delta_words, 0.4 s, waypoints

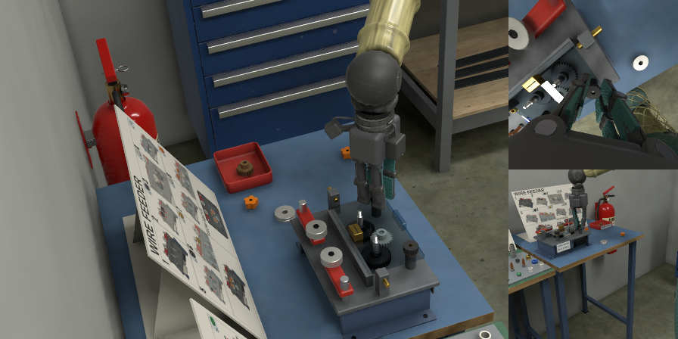R 117 881 1051, 0 100 -1, 59 0 81, 20. Camera 1009, -7 61 79, 99 11 0

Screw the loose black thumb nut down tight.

R right 0 ccw 1 open 12
